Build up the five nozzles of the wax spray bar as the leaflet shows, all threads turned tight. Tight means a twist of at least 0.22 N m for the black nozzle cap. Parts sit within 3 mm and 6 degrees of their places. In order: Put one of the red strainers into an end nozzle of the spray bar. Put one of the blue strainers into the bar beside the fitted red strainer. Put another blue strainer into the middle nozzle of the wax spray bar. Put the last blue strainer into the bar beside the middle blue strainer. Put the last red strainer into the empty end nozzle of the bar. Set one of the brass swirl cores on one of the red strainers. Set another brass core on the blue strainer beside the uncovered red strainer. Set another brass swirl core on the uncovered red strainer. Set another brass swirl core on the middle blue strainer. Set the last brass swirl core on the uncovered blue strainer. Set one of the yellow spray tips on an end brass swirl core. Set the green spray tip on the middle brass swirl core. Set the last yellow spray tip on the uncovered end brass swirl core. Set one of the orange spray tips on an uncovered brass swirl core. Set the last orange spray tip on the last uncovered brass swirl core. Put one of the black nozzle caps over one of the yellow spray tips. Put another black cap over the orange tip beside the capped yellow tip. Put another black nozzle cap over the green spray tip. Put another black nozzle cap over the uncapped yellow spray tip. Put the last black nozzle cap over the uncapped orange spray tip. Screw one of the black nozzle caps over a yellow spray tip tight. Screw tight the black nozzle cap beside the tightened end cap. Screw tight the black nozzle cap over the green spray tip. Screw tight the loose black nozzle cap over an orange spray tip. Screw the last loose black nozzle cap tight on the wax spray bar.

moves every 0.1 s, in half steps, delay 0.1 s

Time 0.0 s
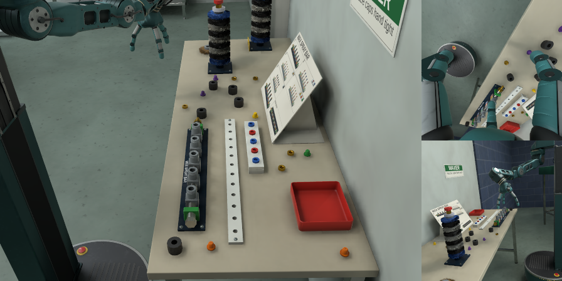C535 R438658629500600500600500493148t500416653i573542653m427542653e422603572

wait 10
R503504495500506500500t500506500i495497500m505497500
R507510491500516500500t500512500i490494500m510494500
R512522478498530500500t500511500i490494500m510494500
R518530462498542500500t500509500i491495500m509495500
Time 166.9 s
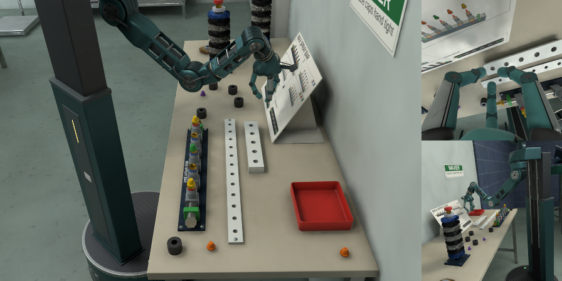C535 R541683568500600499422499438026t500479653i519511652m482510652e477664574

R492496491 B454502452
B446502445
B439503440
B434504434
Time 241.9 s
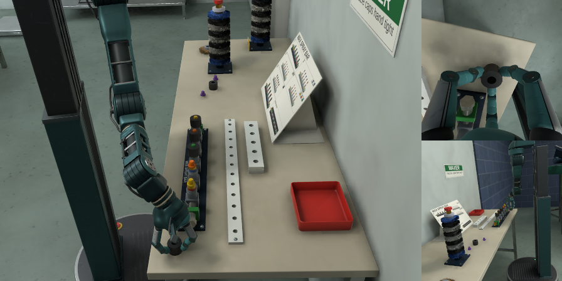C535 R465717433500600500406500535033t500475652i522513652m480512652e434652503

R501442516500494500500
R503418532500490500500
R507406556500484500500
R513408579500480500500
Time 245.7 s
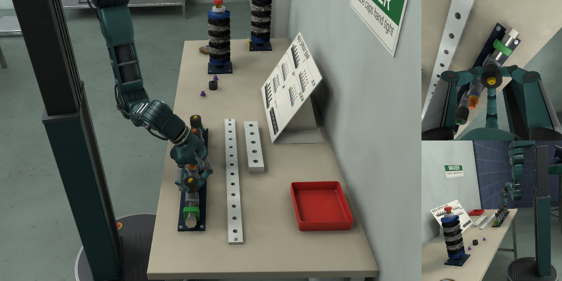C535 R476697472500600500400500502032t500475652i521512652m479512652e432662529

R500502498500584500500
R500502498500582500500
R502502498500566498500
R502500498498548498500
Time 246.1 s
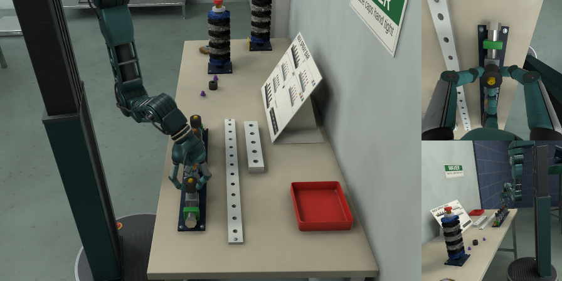C535 R476697472500600500415500553032t500475652i521512652m479512652e431663535

R500500498498526500500
R502502498500510500500
hold
R500500498
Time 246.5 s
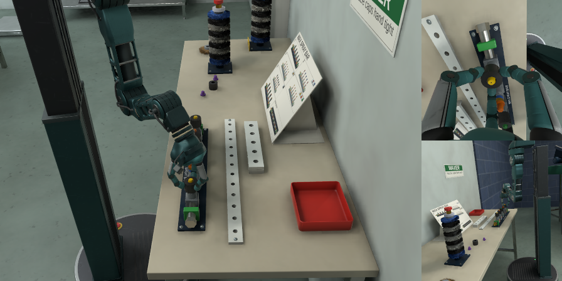C535 R476697472500600499429500571032t500475652i522512652m479512652e430663536

hold
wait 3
R500500500
hold
hold
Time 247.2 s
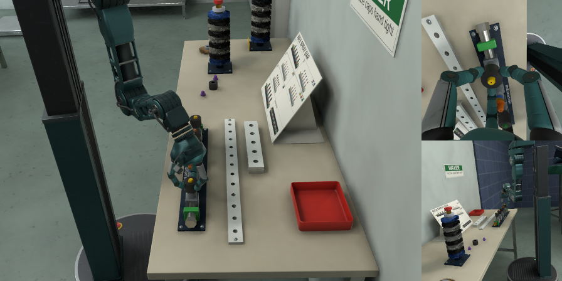C535 R476697472500600500429500571032t500475652i522512652m479512652e430663536

hold
Ri489493495m512492494
R500500498500496500500t500504499i494496498m506496498
R500502498500494500500t500499500i500500501m500500501
Ri501500500m499500500
R500502498500498500500t500498500i501501500m499501500
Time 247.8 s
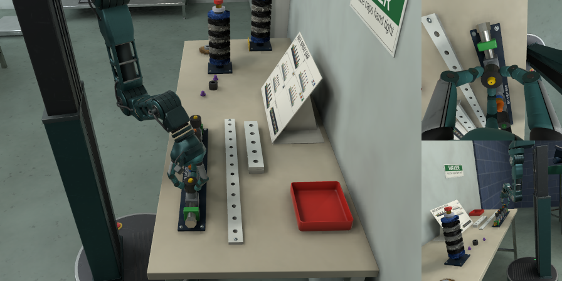C535 R476697472500600500428500569035t500474652i522513652m478513653e430663536

Rt500498500i502501499m499501499
R500498500t500497500i503502500m498501500
R500486500t500496500i504502500m495503499
R500468502
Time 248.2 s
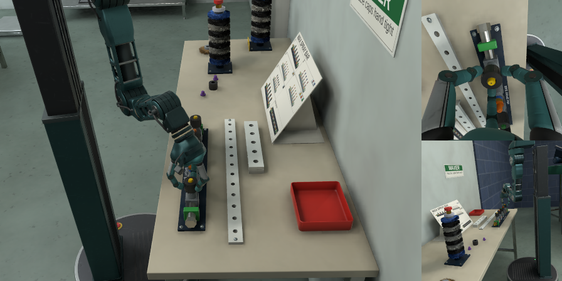C535 R476697472500600500427500569040t500471652i525514652m476514653e430663536

R501442508500498500500i502501500m497502500
R504424522500494500500t500499500i502501500
R505430556500488500500
R509450590502480500500
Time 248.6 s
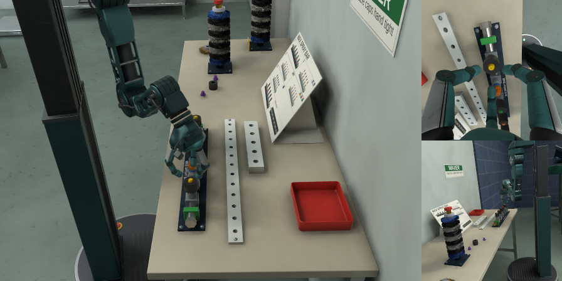C535 R476684475500600499425501567047t500468652i528516652m472516652e432662533

R512474618502470502500
R512494632500462502500
R511506638500456502500
R513512636502454500500
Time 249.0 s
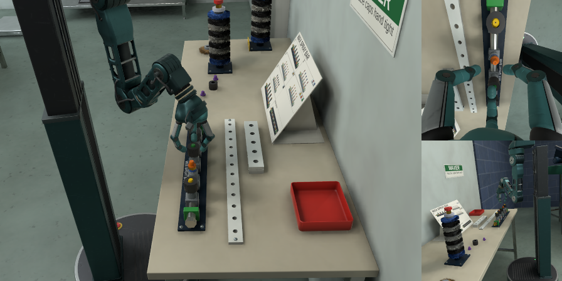C535 R479680498500600499413500549048t500468652i528516652m472516652e428664542

R513514636504448499500
R513514634502444500500
R512512632502442500500
R512512630502440500500
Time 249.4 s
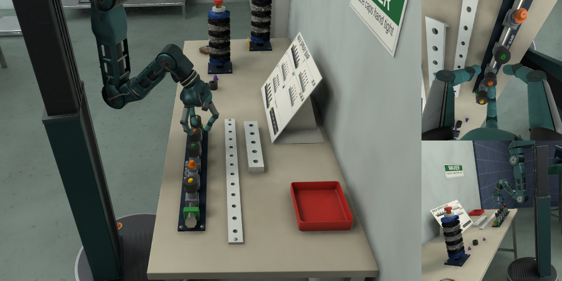C535 R482682526500600498401500514048t500468652i528516652m472516652e416663550

R514512629504438499500
R514512629504438499500
R514514631502440500500
R513514636502442500500
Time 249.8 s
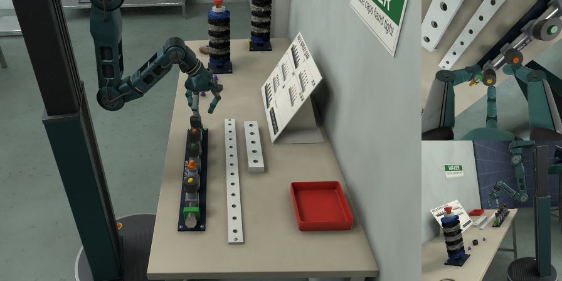C535 R484684552500600499404500471048t500468652i528516652m472516653e412663547

R513514638502444500500
R513514638502448502500
R515512637502452502500
R515512637504458499500
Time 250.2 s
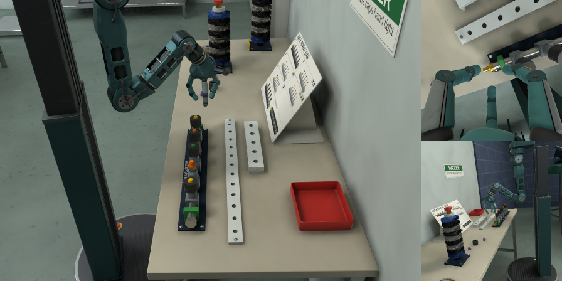C535 R487687579500600498422499438048t500468652i528516652m472516653e421664545

R515512637504462499500
R513514638502466500500
R513512638502470500500
R513512638502474500500
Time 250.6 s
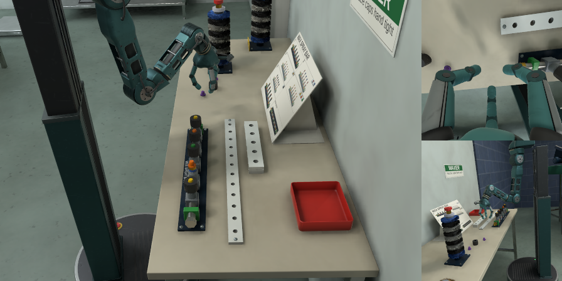C535 R490689607500600499441499420048t500468652i528516652m472516653e433663554

R515512637502476500500
R515514637502478500500
R513516638502480500500
R513518636502482500500
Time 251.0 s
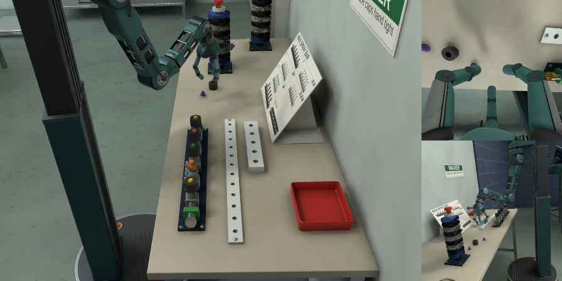C535 R493692634500600499455499411048t500468652i528516652m472516652e444658570

R513530626504486499500
R513542611504488499500
R509554578
R504558548502496500500
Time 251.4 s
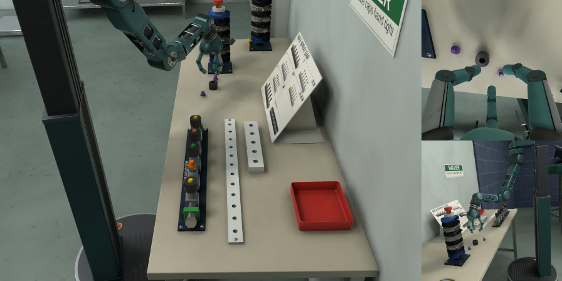C535 R495698659500600499464499407048t500468652i528516652m472516652e451649586

R503550520
R501532508
R500516500
hold
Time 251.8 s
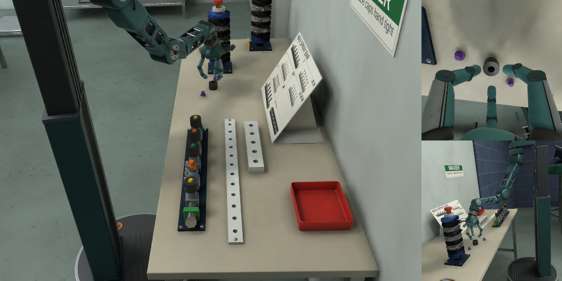C535 R496707663500600500464500407048t500468652i528516652m472516652e453645591

hold
hold
R502514500
R502528502
R500540502
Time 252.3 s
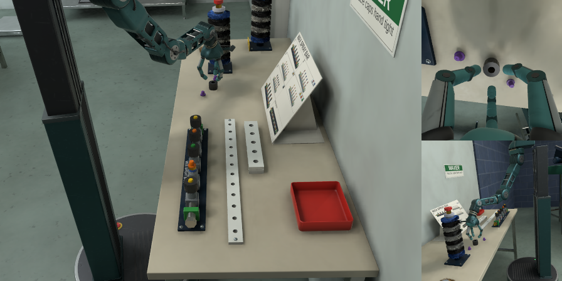C535 R496708663500600500464500407048t500468652i528516652m472516652e453645591

R500540502
R500534500
R500522500
hold
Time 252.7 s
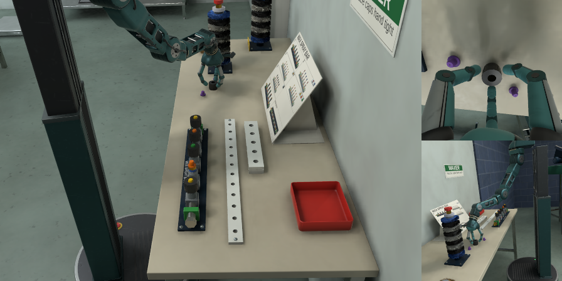C535 R496716663500600500464500407048t500468652i528516652m472516652e454644593

R500502500
hold
hold
Rt500504500i496498500m504497500
hold
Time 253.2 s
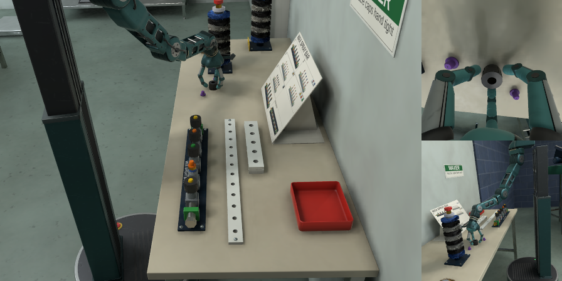C535 R496717663500600500464500407048t500468652i528516652m472516653e454643593

Rt500504500i496498500m504497500
Rt500504500i496498500m504497500
Rt500504500i496498500m504497500
Rt500504500i496498500m505497500
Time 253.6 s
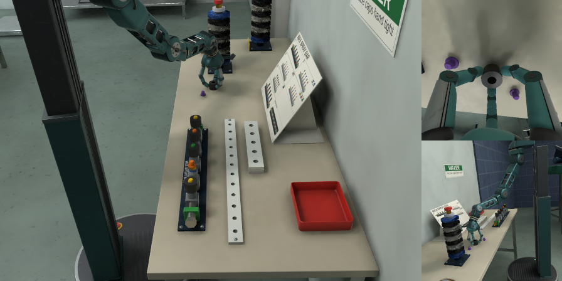C535 R496717663500600500464500407037t500474652i524514652m477513653e454643593

Rt500501500i498499499m503498499
Rt500505498i493496497m508495496
Rt500509496i488493494m513493493
Rt500510496i487492494m514492493
hold
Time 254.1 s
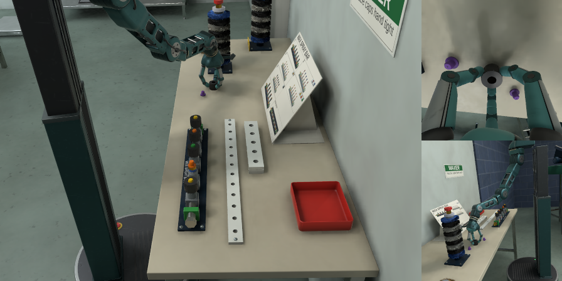C535 R496717663500600500464500407033t500475652i522513652m479512652e454643593

Rm513493494
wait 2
R500496500
R500484500e500484500
R500468500e500466500
R500452500e500456500
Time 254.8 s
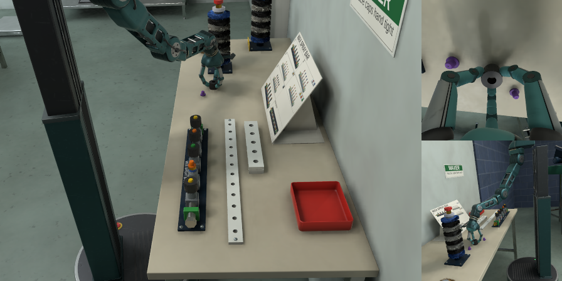C535 R496716663500600500464500407033t500475652i522513652m479512652e454643593

R500444498e497458496
R500446500e498458498
R500456500e500458500
R500460500e500458500
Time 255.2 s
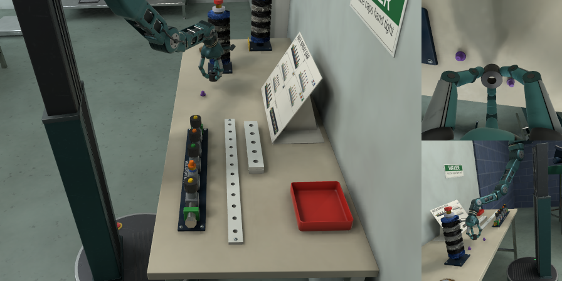C535 R496705663501600500464500407033t500475652i522513652m479512652e454634592

R500458500e500458500
R500458500e500458500
R498466498e500456502
R500482500e503462504
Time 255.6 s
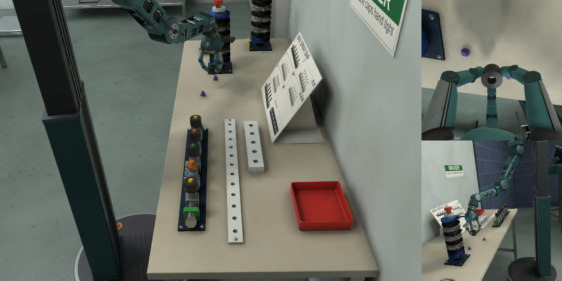C535 R496697663500600500464500407033t500475652i522513652m479512652e454625592

R500494500
hold
hold
hold
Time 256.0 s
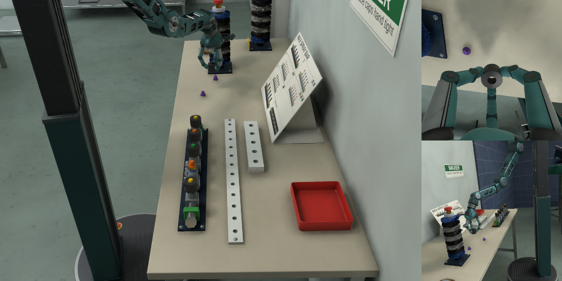C535 R496695663500600500464500407033t500475652i522513652m479512652e454621593

R499486494
R497472482500502500500
R496462450500506500500
R492462416500510500500
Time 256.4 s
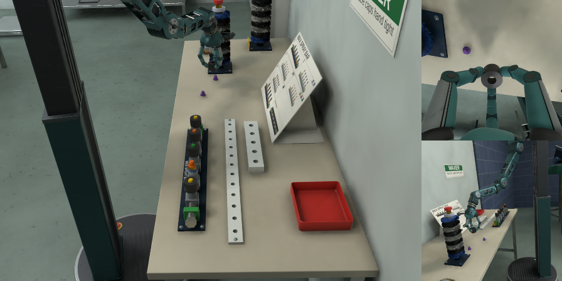C535 R495692662500600500464500407033t500475652i522513652m479512652e453623591

R489470386500512500500
R486480371500514500500
R485488365498514500500
R485492365498514502500t500510496i488492495
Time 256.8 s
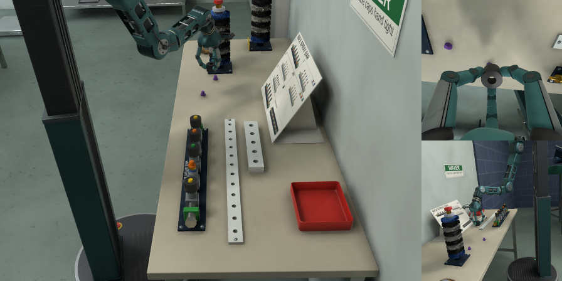C535 R493686641501600501457501410033t500475652i522513652m479512652e445634573

R487492366498514502500i488492495
R487494366498516500500i488492495
R485494367498516500500i488492495
R485494365498514500500i488491495
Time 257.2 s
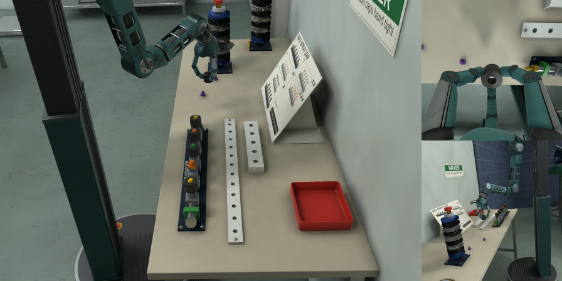C535 R490684614500600501448501415033t500475652i522513652m479512652e433640555

R485492365498514500500i488491495
R487492366498514500500i488491494
R487494366498514500500i488491494
R487494366498514500500i488491494
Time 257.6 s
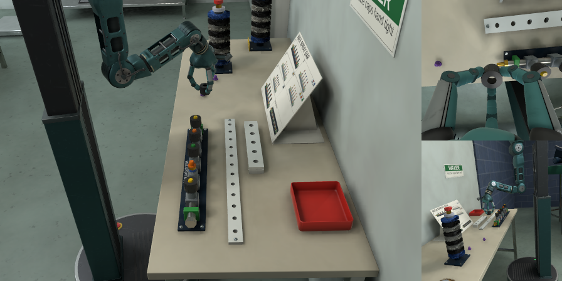C535 R487682587500600501439501421033t500475652i522513652m479512652e419641544

R485494367498514500500i488491495m512493495
R487494366498514500500i488491495
R487494366498514500500i488491495
R487494366498514500500i488491494
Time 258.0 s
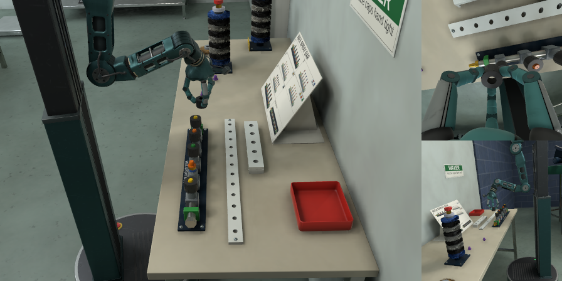C535 R484681560500600501432501427033t500475652i522513652m479512652e408640546

R487492364498514500500i488491494
R489492364496514501500i488491494
R489494362496514501500i489491494
R487494362498514502500i489491494
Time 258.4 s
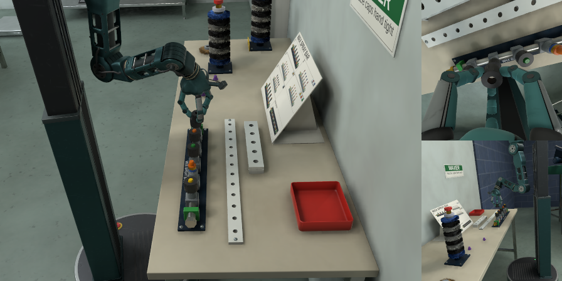C535 R481679533501600501425501434033t500475652i522513652m479512652e413640553

R487496364498514502500i489491494
R488502370498514500500i489491494
R489512388498512500500i489491494
R491522410498510500500i489491495
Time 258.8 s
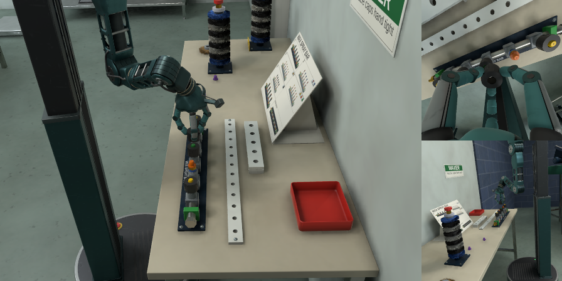C535 R478678506501600500419501442033t500475652i522513652m479512652e425641545

R495538444498506502500i489491495
R498550474498504502500i489491495
R501544492i489491494
R500530498i489491494
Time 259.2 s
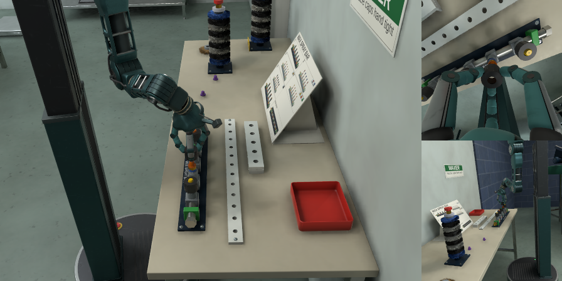C535 R476685493500600500416500446033t500475652i522513652m479512652e428641539

R500514500i489491495
Ri489491495
Ri489491495
Ri489491495
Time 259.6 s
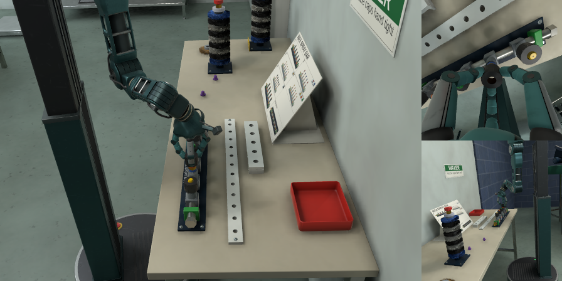C535 R476690493500600500416500446033t500475652i522513652m479512652e428641539

Ri489491495
Ri489491495
Ri489491495
Ri489491495
R500500500i489491495
R500504500i489491495
R500510500i489491495
R500512502i489491495
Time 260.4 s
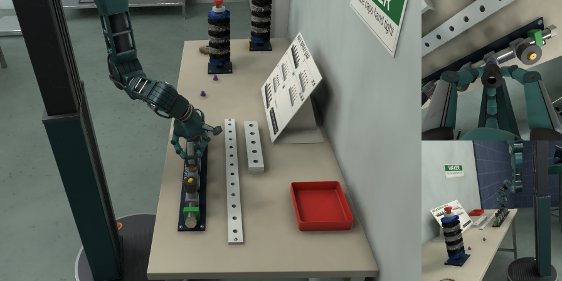C535 R476690493500600500416500446033t500475652i522513652m479512652e428641540

R500512502i489491495
R500512500i489491495
R500512500i489491495
R500512500i489491495
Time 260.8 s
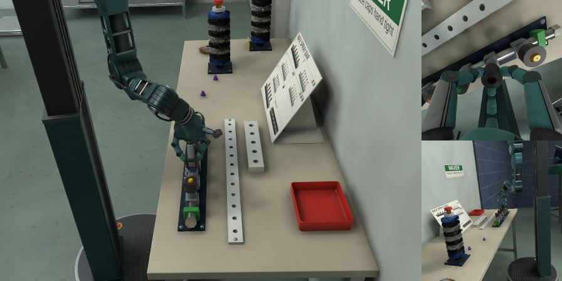C535 R476693493500600500416500446033t500475652i522513652m479512652e428641540

R500512500i489491495
R500512500i489491495
R500512500i489491495
R500512500i489491495
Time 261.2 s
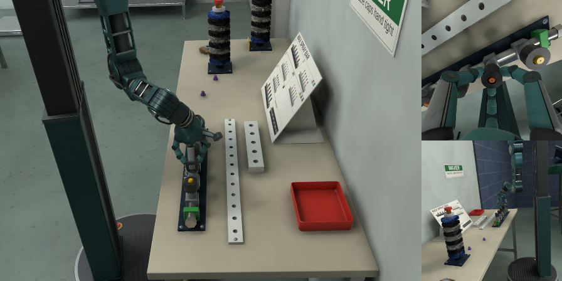C535 R476695493500600500416500446033t500475652i522513652m479512652e428641540

R500510500i489491495
R500506500i489491495
Ri489491495
Ri489491495
Ri489491495
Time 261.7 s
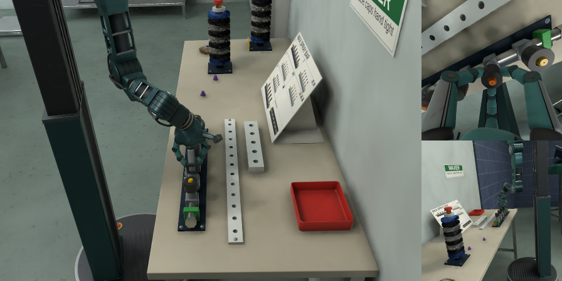C535 R477697493500600500416500446033t500475652i522513652m479512652e428641540

R500502498500502500500i489491495
R500502498500516500500i489491495
R500502500500534500500i489491495m512492494
R500502500500558500500i489491495
R500502498500576500500i489491495
